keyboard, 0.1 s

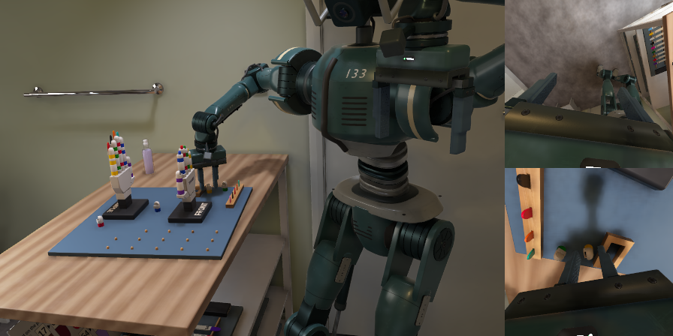R -173 514 1396, -5 99 13, -93 0 -36, 32. L 214 179 627, 0 100 0, -58 0 81, 110. Base. Camera 552, -2 32 95, 100 7 0

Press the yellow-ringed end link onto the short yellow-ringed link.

-
